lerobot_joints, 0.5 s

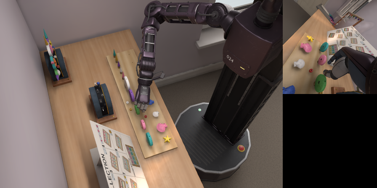R joints 34 66 -61 115 52 -32 2, 446 -185 100, 20 2 -98, 66 74 15, 11, tips 12 22 104, 13 56 105, 5 37 62, -9 34 56, -18 33 50. Torso joints 696. Base. Camera 863 303 1215, -34 -42 -84, -77 64 0
{"j1.pos": 34.1, "j2.pos": 65.9, "j3.pos": -61.4, "j4.pos": 115.0, "j5.pos": 51.5, "j6.pos": -31.9, "j7.pos": 2.3, "grip.pos": 14, "thumb_x.pos": 12.2, "thumb_y.pos": 22.4, "thumb_z.pos": 104.1, "index_x.pos": 12.6, "index_y.pos": 56.0, "index_z.pos": 105.1, "middle_x.pos": 5.4, "middle_y.pos": 36.9, "middle_z.pos": 62.1, "ring_x.pos": -8.6, "ring_y.pos": 34.1, "ring_z.pos": 55.6, "little_x.pos": -18.1, "little_y.pos": 32.9, "little_z.pos": 50.2, "t1.pos": 696.1, "forward.pos": 0.0, "left.pos": 0.0, "turn_left.pos": 0.0}

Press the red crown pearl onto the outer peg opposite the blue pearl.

{"j1.pos": 32.4, "j2.pos": 63.3, "j3.pos": -63.3, "j4.pos": 114.6, "j5.pos": 45.1, "j6.pos": -31.6, "j7.pos": -1.6, "grip.pos": 14, "thumb_x.pos": 12.2, "thumb_y.pos": 22.3, "thumb_z.pos": 104.3, "index_x.pos": 12.2, "index_y.pos": 55.7, "index_z.pos": 105.1, "middle_x.pos": 5.2, "middle_y.pos": 36.1, "middle_z.pos": 61.9, "ring_x.pos": -8.5, "ring_y.pos": 34.1, "ring_z.pos": 54.8, "little_x.pos": -17.6, "little_y.pos": 33.1, "little_z.pos": 50.5, "t1.pos": 696.2, "forward.pos": 0.0, "left.pos": 0.0, "turn_left.pos": 0.0}
